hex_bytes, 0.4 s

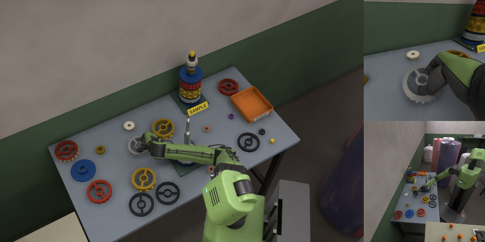R -175 1575 983, -52 85 8, 15 0 99, 20, tips 15 23 124, 16 71 125, 7 44 72, -10 40 64. Base. Camera 1590, 1 81 58, 100 -2 0

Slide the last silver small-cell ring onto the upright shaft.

8C67BE67B7797F68C5F5480A8547E78077A77E78008017DE8008017D8800800800
